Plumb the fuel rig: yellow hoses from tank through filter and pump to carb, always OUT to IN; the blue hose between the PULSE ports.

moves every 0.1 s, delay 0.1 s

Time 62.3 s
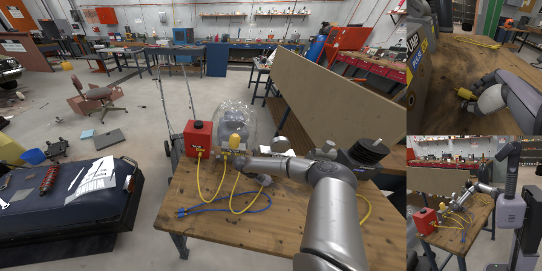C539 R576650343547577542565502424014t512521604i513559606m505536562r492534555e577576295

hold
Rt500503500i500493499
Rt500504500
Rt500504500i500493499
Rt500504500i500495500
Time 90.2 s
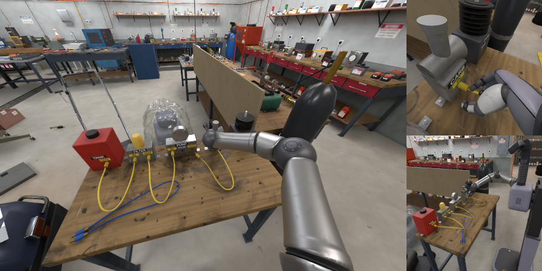C539 R512631383465579551593524527014t512521604i513558605m505537562r492534555e554564306

R477508487513479495500
R478510487513478496500
R479512488513478496500
R481514488514479497500
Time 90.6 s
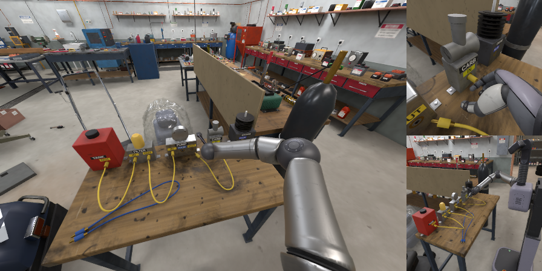C539 R504634379456573553584512553014t512521604i513558605m505537562r492534555e556565305

R481514489512481498500
R481515489510485499500
R484511491506490500500
R489508493
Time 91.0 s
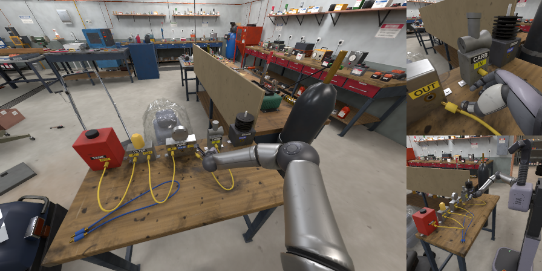C539 R498639376448567553573503568014t512521604i513558605m505537562r492534555e557568306

R494503497502498500500
hold
hold
hold
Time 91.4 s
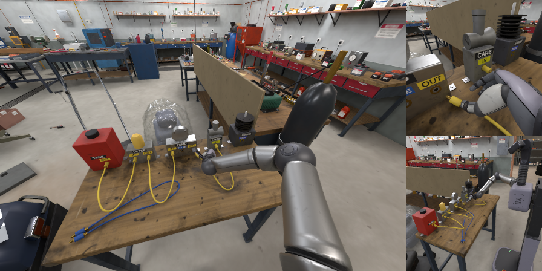C539 R496639375447566553572502570014t512521604i513558605m505537562r492534555e556569306

R495506503500499500500
R491512508500498499500
R487520511499497499500
R486523512500497499500
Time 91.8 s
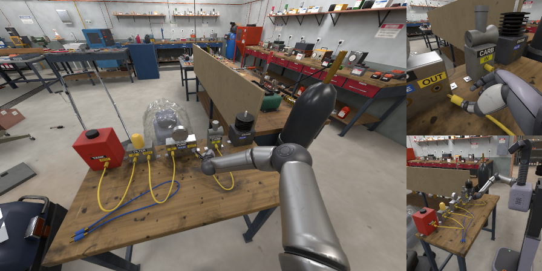C539 R495642377447567552571502570014t512521604i513558605m505537562r492534555e555570306

R488523509
R491519506
R494512503
hold
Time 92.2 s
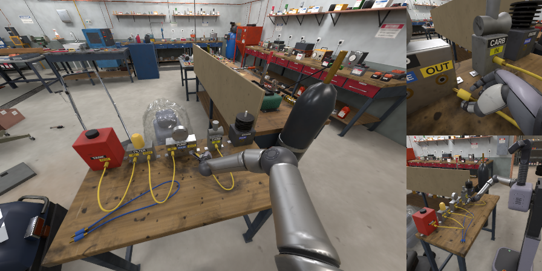C539 R492649380446567551569502572014t512521604i513558605m505537562r492534555e549576308

hold
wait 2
Rt500505500i499495500
hold
Ri500495500
